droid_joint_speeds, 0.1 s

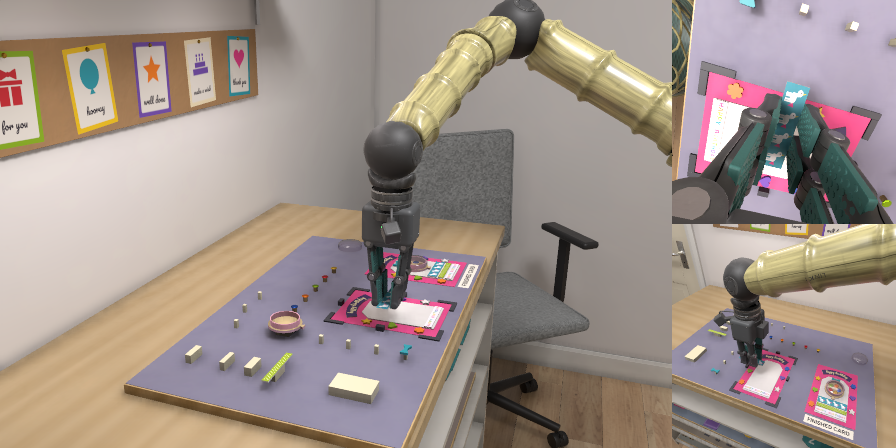R joints 121 18 64 108 114 68 -11, 639 83 76, 1 1 -100, 100 -2 1, 18. Torso joints 540. Camera 395 978 498, 33 -89 -31, -94 -35 -1

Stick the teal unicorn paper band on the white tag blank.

[0.05, 0.26, -0.13, 0.40, -0.16, -0.12, 0.12, 0.87, 0.000]
